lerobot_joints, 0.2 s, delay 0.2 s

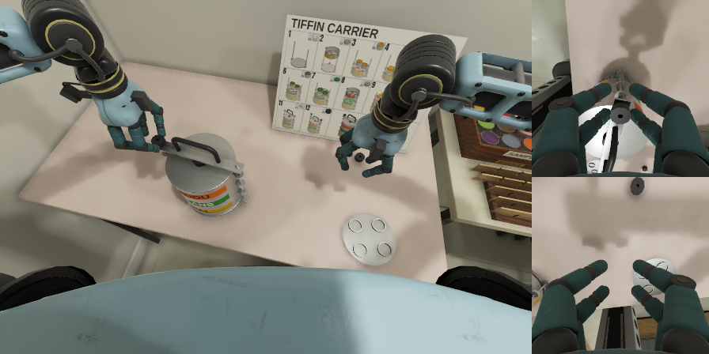R joints 93 64 -94 131 -89 88 -2, 363 -199 160, 0 0 -100, -36 -93 0, 29, tips 19 -22 131, 19 22 131, -19 22 131, -19 -22 131. L joints 112 66 -108 122 -81 88 49, 398 244 196, -1 0 -100, 99 -11 -1, 20, tips 19 18 131, 19 -18 131, -19 -19 131, -19 19 131. Torso joints 675. Base. Head 0 63. Camera 116 0 575, 45 0 -89, 0 -100 0
{"right_j1.pos": 93.5, "right_j2.pos": 63.6, "right_j3.pos": -94.1, "right_j4.pos": 130.9, "right_j5.pos": -89.4, "right_j6.pos": 88.2, "right_j7.pos": -1.6, "right_grip.pos": 26, "right_thumb_x.pos": 18.9, "right_thumb_y.pos": -22.4, "right_thumb_z.pos": 130.7, "right_index_x.pos": 18.6, "right_index_y.pos": 22.5, "right_index_z.pos": 131.3, "right_middle_x.pos": -18.6, "right_middle_y.pos": 22.1, "right_middle_z.pos": 131.2, "right_ring_x.pos": -18.6, "right_ring_y.pos": -22.4, "right_ring_z.pos": 130.8, "left_j1.pos": 111.9, "left_j2.pos": 66.0, "left_j3.pos": -107.6, "left_j4.pos": 122.5, "left_j5.pos": -81.1, "left_j6.pos": 87.8, "left_j7.pos": 48.7, "left_grip.pos": 18, "left_thumb_x.pos": 18.5, "left_thumb_y.pos": 17.8, "left_thumb_z.pos": 130.7, "left_index_x.pos": 18.6, "left_index_y.pos": -18.1, "left_index_z.pos": 131.0, "left_middle_x.pos": -18.6, "left_middle_y.pos": -18.7, "left_middle_z.pos": 131.2, "left_ring_x.pos": -18.6, "left_ring_y.pos": 19.1, "left_ring_z.pos": 131.2, "t1.pos": 675.3, "forward.pos": 0.0, "left.pos": 0.0, "turn_left.pos": 0.0, "pan.pos": 0.0, "tilt.pos": 62.9}

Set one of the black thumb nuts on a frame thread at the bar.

{"right_j1.pos": 93.5, "right_j2.pos": 63.6, "right_j3.pos": -94.0, "right_j4.pos": 130.9, "right_j5.pos": -89.3, "right_j6.pos": 88.3, "right_j7.pos": -1.6, "right_grip.pos": 26, "right_thumb_x.pos": 19.0, "right_thumb_y.pos": -23.2, "right_thumb_z.pos": 131.5, "right_index_x.pos": 18.6, "right_index_y.pos": 22.1, "right_index_z.pos": 131.6, "right_middle_x.pos": -18.6, "right_middle_y.pos": 22.3, "right_middle_z.pos": 131.5, "right_ring_x.pos": -18.6, "right_ring_y.pos": -22.7, "right_ring_z.pos": 131.0, "left_j1.pos": 109.0, "left_j2.pos": 62.8, "left_j3.pos": -104.8, "left_j4.pos": 119.3, "left_j5.pos": -81.5, "left_j6.pos": 87.5, "left_j7.pos": -12.3, "left_grip.pos": 18, "left_thumb_x.pos": 18.5, "left_thumb_y.pos": 17.4, "left_thumb_z.pos": 130.7, "left_index_x.pos": 18.6, "left_index_y.pos": -18.3, "left_index_z.pos": 131.6, "left_middle_x.pos": -18.6, "left_middle_y.pos": -5.1, "left_middle_z.pos": 126.5, "left_ring_x.pos": -18.6, "left_ring_y.pos": 4.6, "left_ring_z.pos": 126.2, "t1.pos": 674.8, "forward.pos": 0.1, "left.pos": 0.2, "turn_left.pos": 0.0, "pan.pos": -0.1, "tilt.pos": 62.8}
